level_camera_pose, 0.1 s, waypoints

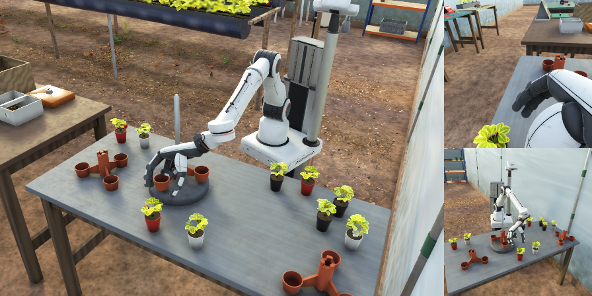R -179 813 1026, -31 80 -51, -85 0 52, 80, tips 21 15 177, 34 117 178, 9 117 178, -14 57 94, -30 55 84. Base. Camera 967, 2 53 85, 100 -4 0
R455703507469580449415500552080t500500500i500500500m500500500r500500500l500500500 B500500500

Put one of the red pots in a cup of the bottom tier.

R455703507468580449415500552080r500501500l500501499
